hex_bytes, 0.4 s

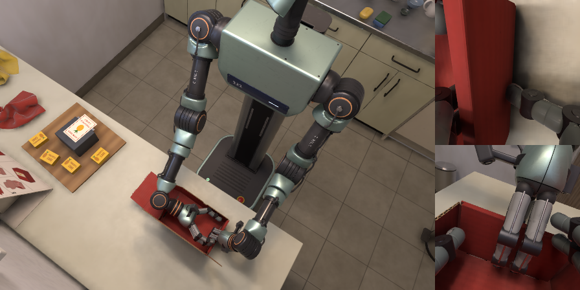R 78 1172 209, 87 25 -42, -33 -33 -89, 87, tips 0 -52 145, 12 50 146, -12 53 145. L 93 1227 183, -35 91 21, 76 41 -51, 2, tips 0 5 138, 12 -14 145, -12 -13 145. Base. Camera 1244, 7 90 43, 100 -8 0

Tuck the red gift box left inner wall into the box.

8007FA80480080080056480080080D8008008008007DC80680081382080D8037F9FFF80081580D800800800800800800800800800
